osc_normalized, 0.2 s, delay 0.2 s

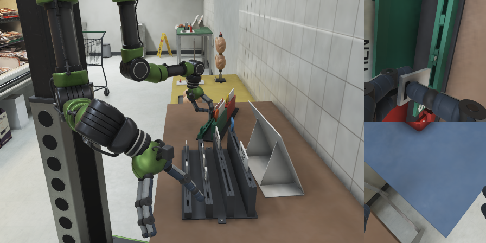R 493 -502 214, 51 -27 -81, -46 -89 0, 126, tips 0 -75 146, 12 74 147, -12 74 147. L 347 478 68, 55 -12 -82, -83 -1 -56, 0, tips 0 -11 133, 12 -23 149, -12 -23 149. Base. Camera 666 -1011 622, -27 89 -37, 96 28 -2

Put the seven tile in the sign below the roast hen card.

[0.000, 0.000, 0.000, 0.000, 0.000, 0.000, -1.00, 0.000, 0.000, 0.000, 0.000, 0.000, 0.000, 0.000, 0.000, 0.000, 0.001, -0.001, -0.029, 0.007, -0.011, 0.000, 1.00, 0.000, 0.000, 0.000, 0.000, 0.000, 0.000, 0.000, 0.000, 0.000, 0.000, 0.000, 0.000]
